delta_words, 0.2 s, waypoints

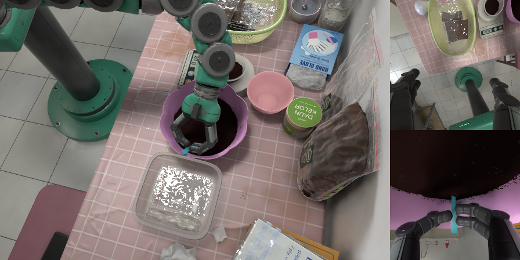R -69 684 252, -30 71 -63, 90 0 -43, 4, tips 0 -13 129, 12 8 131, -12 8 130. L -91 383 800, 0 100 0, -54 0 -84, 126, tips 0 75 145, 12 -74 147, -12 -74 147. Camera 747, -8 91 40, 100 8 0

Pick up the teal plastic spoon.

R up 2 near 1 close 4t500503499i500498499m500497499
